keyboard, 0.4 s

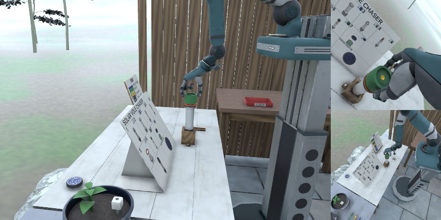R 129 309 1182, 0 100 0, -100 0 6, 41, tips 12 8 124, 20 85 126, 6 44 70. Base. Camera 561, 0 31 95, 100 -1 0

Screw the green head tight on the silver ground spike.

> x21 thumb -8 14 0 index 7 -13 -1
